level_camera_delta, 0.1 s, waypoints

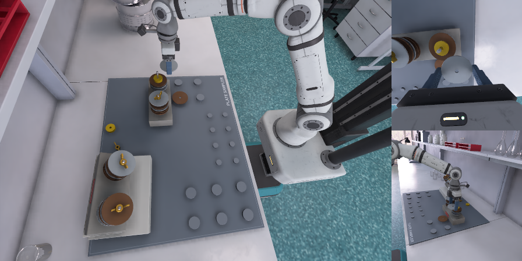R -61 544 589, 0 100 1, -13 -1 99, 75. Base. Camera 710, 9 89 45, 99 -10 0

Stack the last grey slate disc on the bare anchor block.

R478484479500499501489
